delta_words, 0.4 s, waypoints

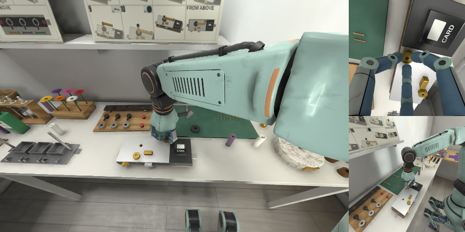R -33 388 266, 0 100 0, -30 0 -95, 16, tips 0 -16 147, 14 8 147, -13 8 147. Base. Head 3 45. Camera 468, 0 71 70, 100 0 0

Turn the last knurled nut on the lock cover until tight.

R down 4 ccw 42 close 1t500500500i500500500m500500500 B500500500
